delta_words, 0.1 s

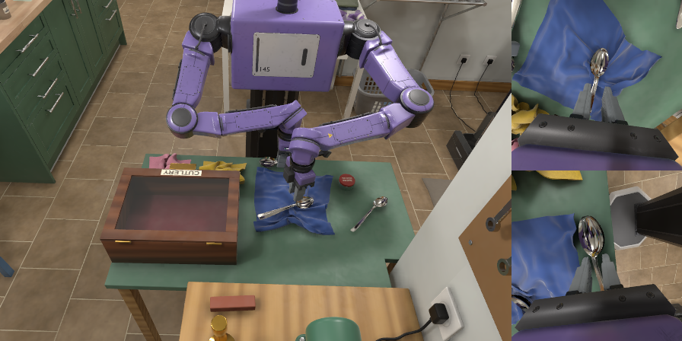R 125 909 889, -7 100 0, 0 0 100, 22. L 156 848 694, 0 100 0, 37 0 -93, 23. Base. Camera 931, 3 73 68, 100 -4 0

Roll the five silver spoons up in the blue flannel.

R right 0 tipaway 0 L right 0 B500500500
